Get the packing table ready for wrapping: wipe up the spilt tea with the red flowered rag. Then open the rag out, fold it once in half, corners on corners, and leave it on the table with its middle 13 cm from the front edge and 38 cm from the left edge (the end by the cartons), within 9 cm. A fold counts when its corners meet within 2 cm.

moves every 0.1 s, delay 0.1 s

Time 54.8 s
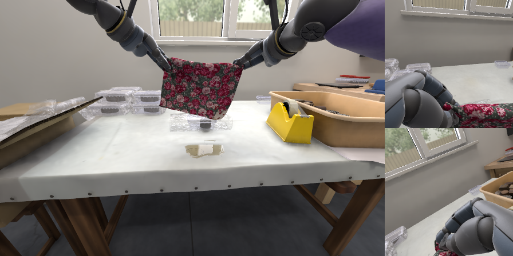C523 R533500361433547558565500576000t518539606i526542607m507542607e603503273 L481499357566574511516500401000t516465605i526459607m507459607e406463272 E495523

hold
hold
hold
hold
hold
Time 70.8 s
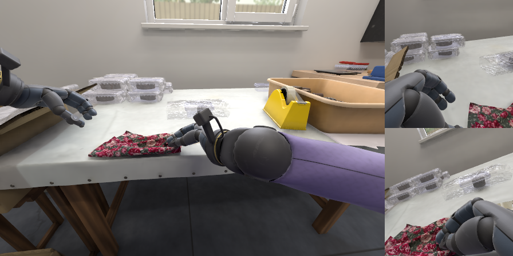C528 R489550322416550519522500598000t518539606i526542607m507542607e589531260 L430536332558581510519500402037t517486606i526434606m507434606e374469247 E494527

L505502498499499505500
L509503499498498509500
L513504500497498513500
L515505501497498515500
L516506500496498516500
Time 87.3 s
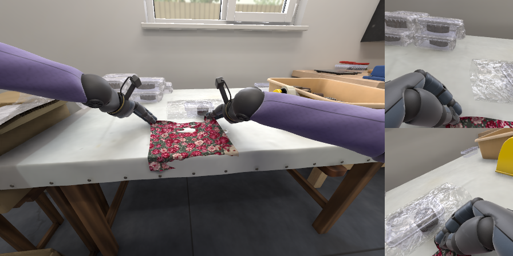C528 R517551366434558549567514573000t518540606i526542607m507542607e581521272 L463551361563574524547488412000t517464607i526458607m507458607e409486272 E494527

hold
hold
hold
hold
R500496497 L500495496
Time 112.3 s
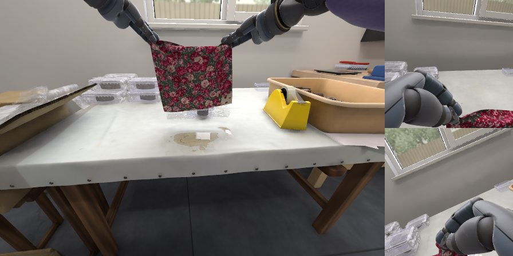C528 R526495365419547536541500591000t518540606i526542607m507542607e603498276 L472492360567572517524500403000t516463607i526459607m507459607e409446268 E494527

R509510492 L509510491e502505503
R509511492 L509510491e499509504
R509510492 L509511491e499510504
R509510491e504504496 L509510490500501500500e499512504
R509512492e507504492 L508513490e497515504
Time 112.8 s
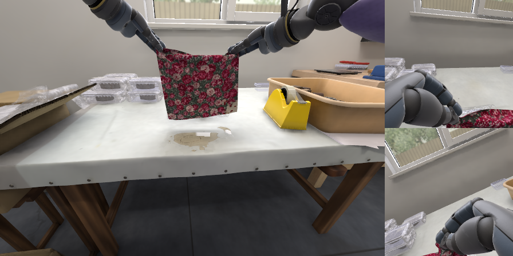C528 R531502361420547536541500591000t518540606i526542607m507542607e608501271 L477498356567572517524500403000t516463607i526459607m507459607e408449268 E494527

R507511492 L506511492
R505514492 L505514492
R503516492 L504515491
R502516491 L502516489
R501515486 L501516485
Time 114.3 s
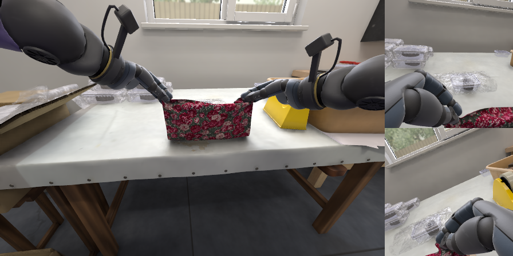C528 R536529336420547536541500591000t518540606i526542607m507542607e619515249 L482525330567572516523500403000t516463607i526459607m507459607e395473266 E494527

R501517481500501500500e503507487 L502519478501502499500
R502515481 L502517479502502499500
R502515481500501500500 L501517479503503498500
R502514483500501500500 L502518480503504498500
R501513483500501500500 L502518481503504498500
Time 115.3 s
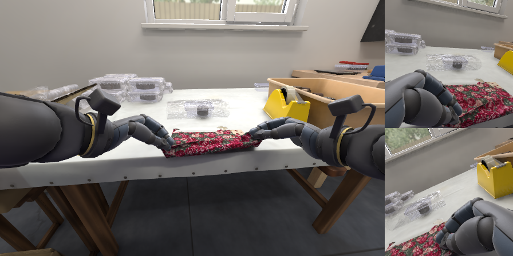C528 R538544320421547539544500590000t518540606i526542607m507542607e621522236 L484543312572567515515506401000t516463607i526459607m507458607e389493259 E494527

R500499498 L500500498
hold
R500499499
hold
hold
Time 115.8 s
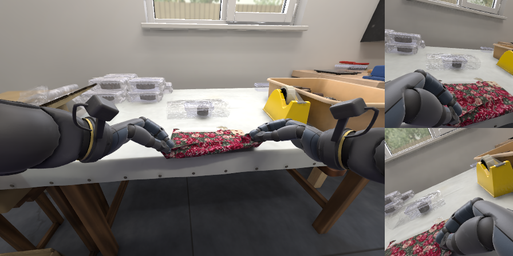C528 R538545320421547539544500590000t518540606i526542607m507542607e621522236 L484544311573567515515506401000t516464607i526459607m507458607e389493259 E494527

hold
L500499500
hold
hold
hold
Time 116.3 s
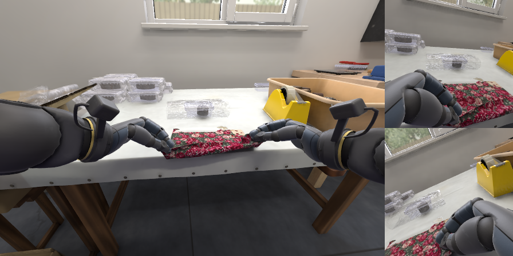C528 R538545320421547539544500590000t518540606i526542607m507542607e621522236 L484544311573567515515506401000t516464607i526459607m507458607e389493259 E494527

hold
hold
hold
hold
hold
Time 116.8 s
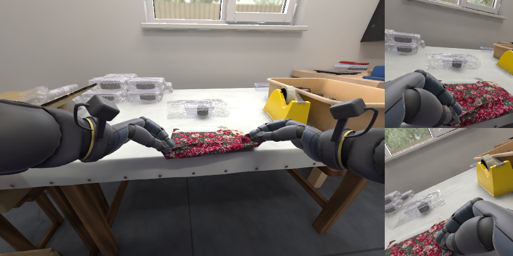C528 R538545320421547539544500590000t518540606i526542607m507542607e621522236 L484544311573567515515506401000t516464607i526459607m507458607e389493259 E494527

hold
hold
hold
hold
hold
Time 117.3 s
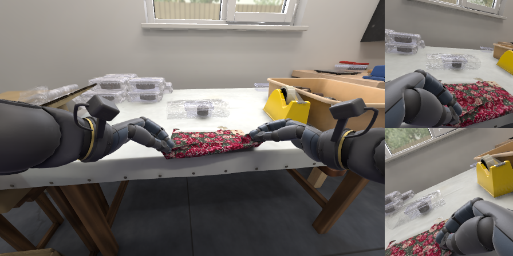C528 R538545320421547539544500590000t518540606i526542607m507542607e621522236 L484544311573567515515506401000t516464607i526458607m507458607e389493259 E494527

hold
hold
hold
hold
hold
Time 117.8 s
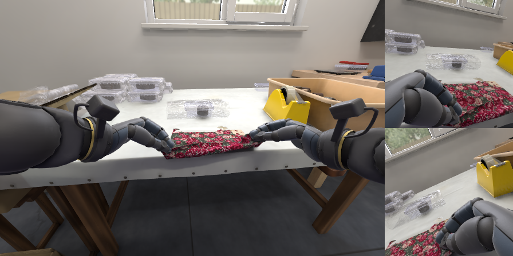C528 R538545320421547539544500590000t518540606i526542607m507542607e621522236 L484544311573567515515506401000t516464607i526458607m507458607e389493259 E494527

hold
hold
hold
hold
hold
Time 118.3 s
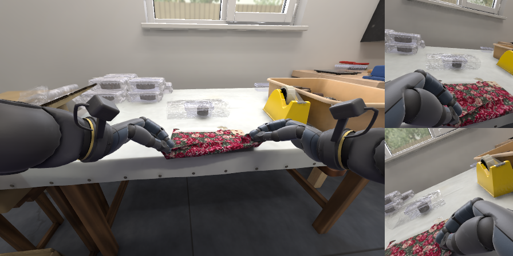C528 R538545320421547539544500590000t518540606i526542607m507542607e621522236 L484544311573567515515506401000t516464607i526459607m507459607e389493259 E494527

hold
hold
hold
hold
hold
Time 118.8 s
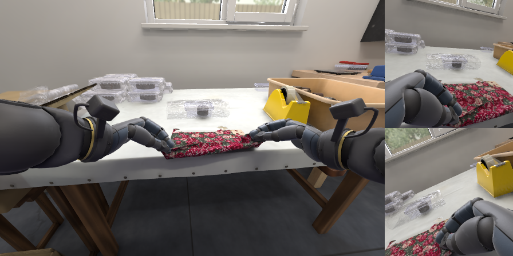C528 R538545320421547539544500590000t518540606i526542607m507542607e621522236 L484544311573567515515506401000t516464607i526459607m507459607e389493259 E494527

hold
hold
hold
hold
hold
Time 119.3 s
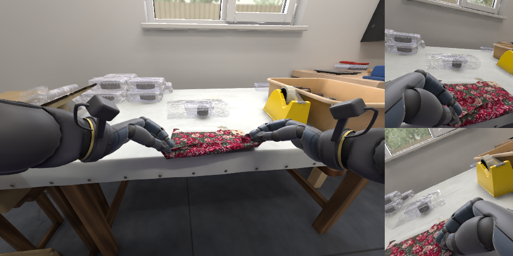C528 R538545320421547539544500590000t518540606i526542607m507542607e621522236 L484544311573567515515506401000t516463607i526459607m507459607e389493259 E494527

hold
hold
hold
hold
hold
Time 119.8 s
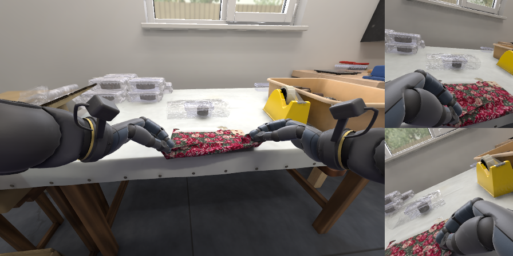C528 R538545320421547539544500590000t518540606i526542607m507542607e621522236 L484544311573567515515506401000t516463607i526459607m507459607e389493259 E494527

hold
hold
hold
hold
hold
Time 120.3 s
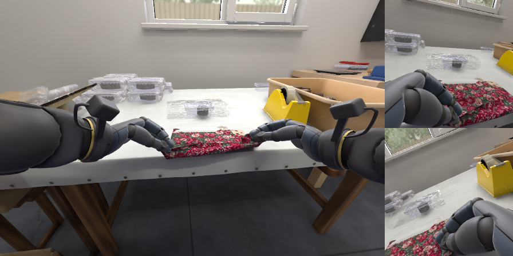C528 R538545320421547539544500590000t518540606i526542607m507542607e621522236 L484544311573567515515506401000t516463607i526459607m507459607e389493259 E494527

hold
hold
hold
hold
hold
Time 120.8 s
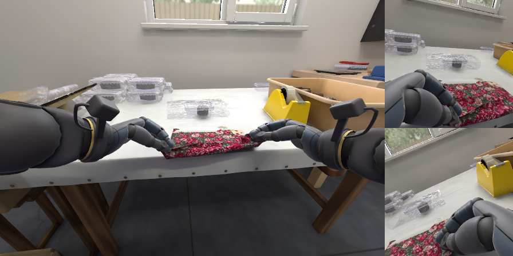C528 R538545320421547539544500590000t518540606i526542607m507542607e621522236 L484544311573567515515506401000t516463607i526459607m507459607e389493259 E494527

hold
hold
hold
hold
hold
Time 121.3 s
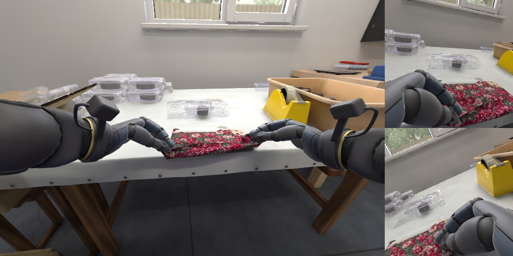C528 R538545320421547539544500590000t518540606i526542607m507542607e621522236 L484544311573567515515506401000t516463607i526459607m507459607e389493259 E494527

hold
hold
hold
hold
hold
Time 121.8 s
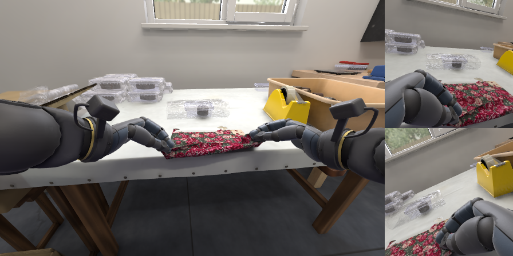C528 R538545320421547539544500590000t518540606i526542607m507542607e621522236 L484544311573567515515506401000t516463607i526459607m507459607e389493259 E494527

hold
hold
hold
hold
hold
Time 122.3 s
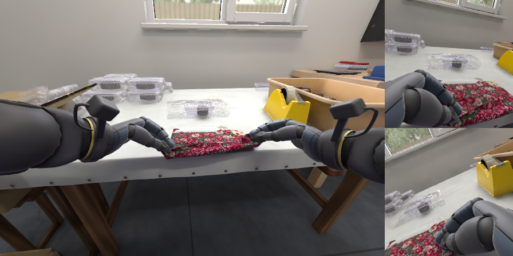C528 R538545320421547539544500590000t518540606i526542607m507542607e621522236 L484544311573567515515506401000t516463607i526459607m507459607e389493259 E494527

hold
hold
hold
hold
hold
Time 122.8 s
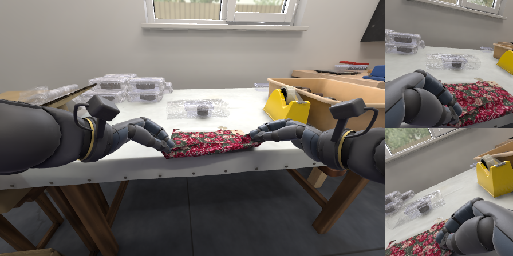C528 R538545320421547539544500590000t518540606i526542607m507542607e621522236 L484544311573567515515506401000t516463607i526459607m507459607e389493259 E494527

hold
hold
hold
hold
hold
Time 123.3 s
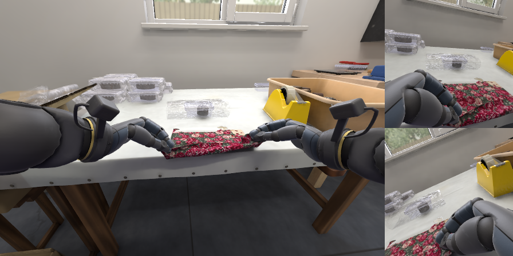C528 R538545320421547539544500590000t518540606i526542607m507542607e621522236 L484544311573567515515506401000t516463607i526459607m507459607e389493259 E494527

hold
hold
hold
hold
hold
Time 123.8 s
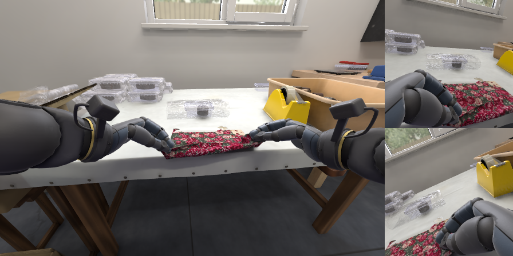C528 R538545320421547539544500590000t518540606i526542607m507542607e621522236 L484544311573567515515506401000t516463607i526459607m507459607e389493259 E494527

hold
hold
hold
hold
hold
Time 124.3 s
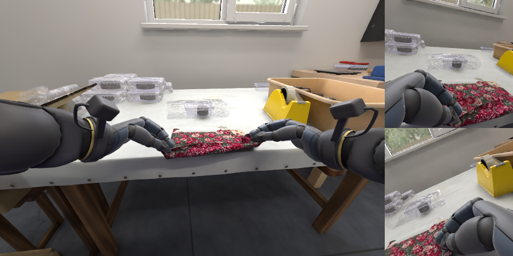C528 R538545320421547539544500590000t518540606i526542607m507542607e621522236 L484544311573567515515506401000t516463607i526459607m507459607e389493259 E494527

hold
hold
hold
hold
hold
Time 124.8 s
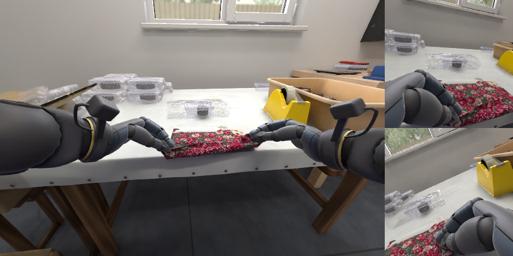C528 R538545320421547539544500590000t518540606i526542607m507542607e621522236 L484544311573567515515506401000t517463607i526459607m507459607e389493259 E494527

hold
hold
hold
hold
hold
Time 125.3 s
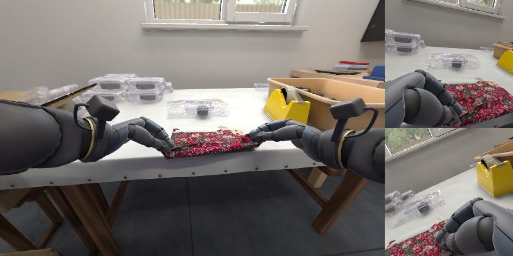C528 R538545320421547539544500590000t518540606i526542607m507542607e621522236 L484544311573567515515506401000t517463606i526459607m507459607e389493259 E494527

hold
hold
hold
hold
hold
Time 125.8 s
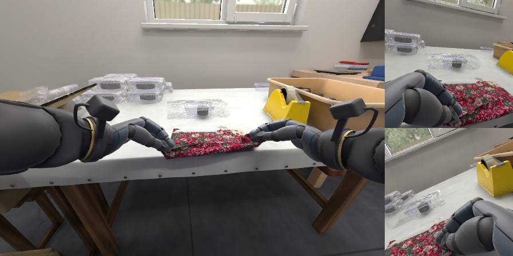C528 R538545320421547539544500590000t518540606i526542607m507542607e621522236 L484544311573567515515506401000t516463606i526459607m507459607e389493259 E494527

hold
hold
hold
hold
hold
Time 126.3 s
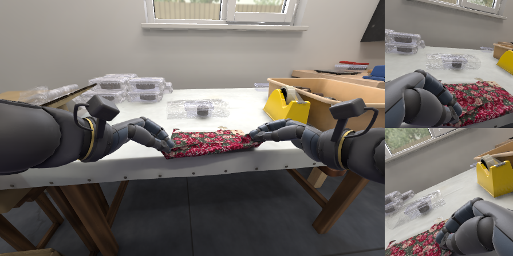C528 R538545320421547539544500590000t518540606i526542607m507542607e621522236 L484544311573567515515506401000t516463606i526459607m507459607e389493259 E494527

hold
hold
hold
hold
hold
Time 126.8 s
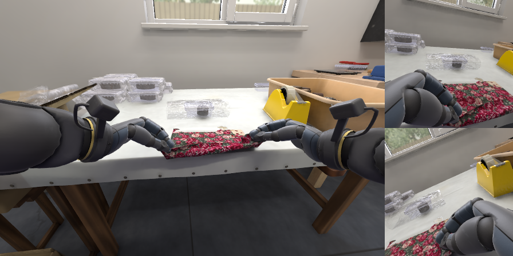C528 R538545320421547539544500590000t518540606i526542607m507542607e621522236 L484544311573567515515506401000t516463606i526459607m507459607e389493259 E494527

hold
hold
hold
hold
hold
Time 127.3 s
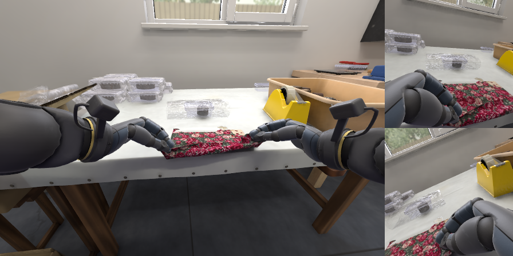C528 R538545320421547539544500590000t518540606i526542607m507542607e621522236 L484544311573567515515506401000t516463606i526459607m507459607e389493259 E494527

hold
hold
hold
R500497502 L499496502
R499494505 L499493506
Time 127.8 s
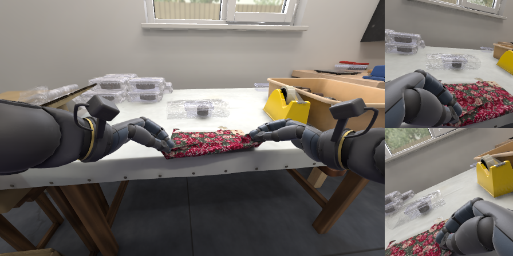C528 R538545320421547539544500590000t518540606i526542607m507542607e621522236 L484544311573567515515506401000t516463606i526459607m507459607e389493259 E494527

R498489510 L499488513
R498485516 L498483518
R498483520 L497479522e505479509
R497481523 L497477525e507475510
R497479524 L497476526
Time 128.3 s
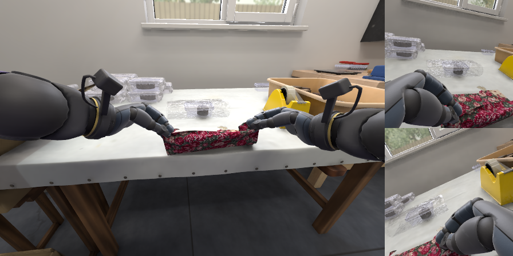C528 R537538328421547539544500590000t518540606i526542607m507542607e619520244 L483536321573567515515506401000t516463606i526459607m507459607e391484263 E494527

R497478523 L497475526500499501500
R497478522500499500500e495487522 L497475526498498502500
R498476522 L497473525498497502500
R498476522501499500500 L497473525498496502500
R497476521501498500500 L498474524497496502500
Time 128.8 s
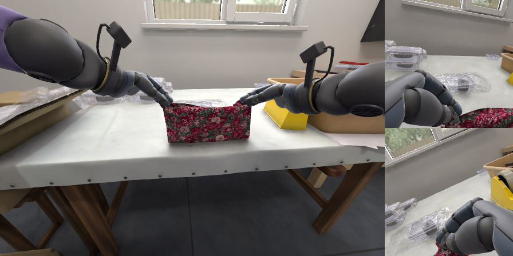C528 R536527341421547538544500590000t518540606i526542607m507542607e616514255 L481523335571569516518504402000t516463606i526459607m507459607e396469267 E494527

R497475520 L498473523497496502500e522462507
R498475519500499499500 L497472522498497502500e523463505
R498474517 L497472519498498502500e522468503
R498473516500499500500 L498473516499498501500e518475501
R498474514 L498475514e512486501
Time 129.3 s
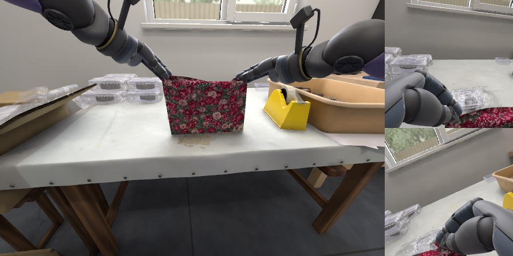C528 R534514352420547537541500591000t518540606i526542607m507542607e613506264 L480509348568572516523500403000t516463606i526459607m507459607e407451269 E494527

R498475513 L498476513e509491501
R498478511 L498478512e507495501
R498482510 L499482511e504504503
R498483510 L499484510e502509504
R499485510 L498487509
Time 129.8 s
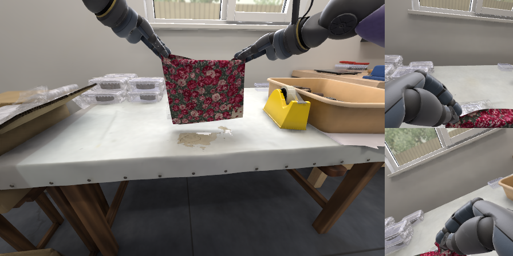C528 R534502360419547536541500591000t518540606i526542607m507542607e610500270 L480498355568572516524500403000t516463606i526459607m507459607e409450269 E494527

R499484510 L498486509
R498486509 L499487509
R498487509 L499488508
R499489508 L498490507
R499491505 L498492504
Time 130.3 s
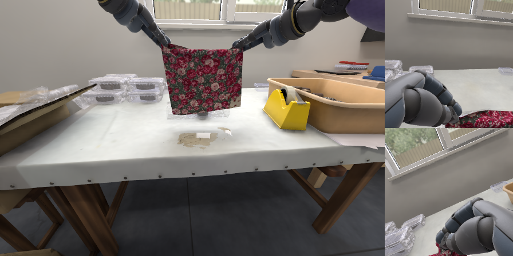C528 R533496366419547536541500591000t518540606i526542607m507542607e606497274 L479492361568572516523500403000t516463606i526459607m507459607e411451270 E494527

R499494502 L499494502
R500496500
hold
hold
hold
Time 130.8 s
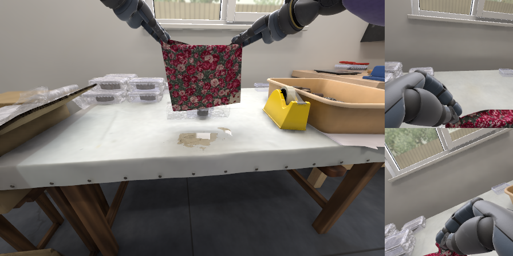C528 R533494367419547536541500591000t518540606i526542607m507542607e606496274 L479491362568572516523500403000t516463606i526459607m507459607e412452271 E494527

hold
hold
L500498497
hold
hold
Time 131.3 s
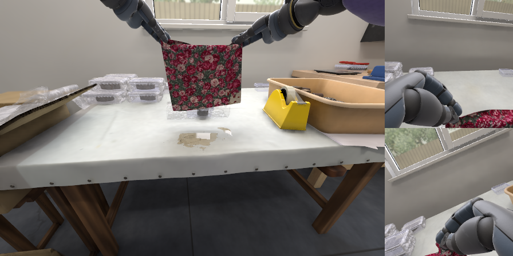C528 R533494367419547536541500591000t518540606i526542607m507542607e606496274 L479490362568572516523500403000t516463606i526459607m507459607e411452271 E494527

hold
hold
hold
hold
hold
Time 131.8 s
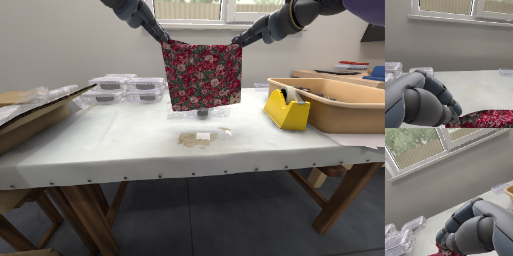C528 R533494367419547536541500591000t518540606i526542607m507542607e606496274 L479490362568572516524500403000t516463606i526459607m507459607e411452271 E494527

hold
hold
hold
hold
hold
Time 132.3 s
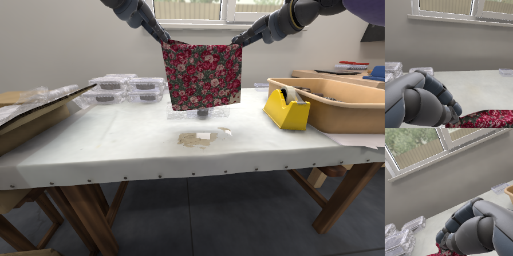C528 R533494367419547536541500591000t518540606i526542607m507542607e606496274 L479490362568572516524500403000t516463606i526459607m507459607e411452271 E494527

hold
hold
R499499493 L500499493
R499500486 L500500486
R500502476 L501502476500501500500e491488493
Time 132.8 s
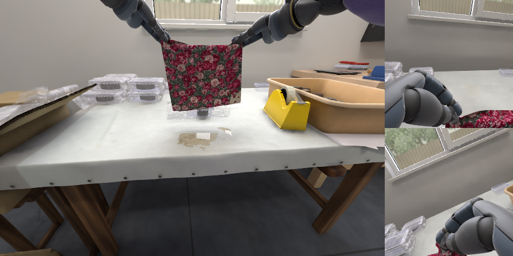C528 R533494365419547536541500591000t518540606i526542607m507542607e607497273 L479491361568572516524500403000t516463606i526459607m507458607e410450269 E494527

R500503467500499500500 L502504466
R500504458e519505484 L503505458500501500500
R499505452500499500500e521504482 L503506453500502499500
R499506451 L503507451
R499505451500499500500 L503506450500502499500
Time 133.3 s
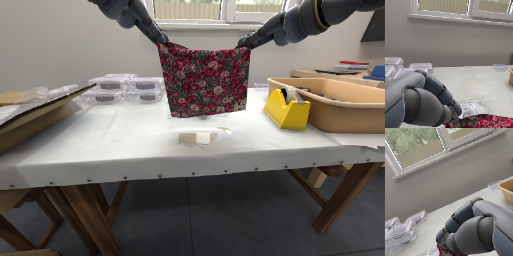C528 R533497345419547536540500592000t518540606i526542607m507542607e617499263 L480493341568571515521500402000t516463606i526459607m507458607e399445262 E494527

R499506451500498499500 L503507451e480508490
R500507453 L503508454500502500500e483507491
R500512460500499500500 L503513460e488509495
R499518469 L503519468500501499500
R499527480 L502527479
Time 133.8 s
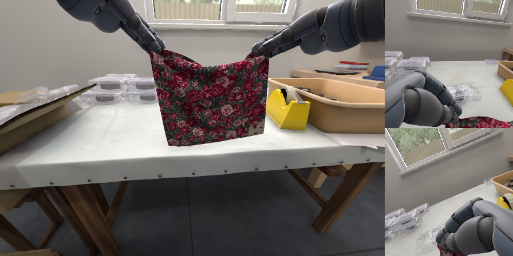C528 R532502321419547534539500592000t518540606i526542607m507542607e625501252 L482499317569571514519501402000t516463606i526459607m507458607e390451258 E494527

R500532489500499500500 L500533488499501500500
R500535494 L500537493e501527508
R500537496e499514490 L500538496e502529508
R500537498e497515492 L500537498e502530506
R500535501e495516493 L500535500e503529506
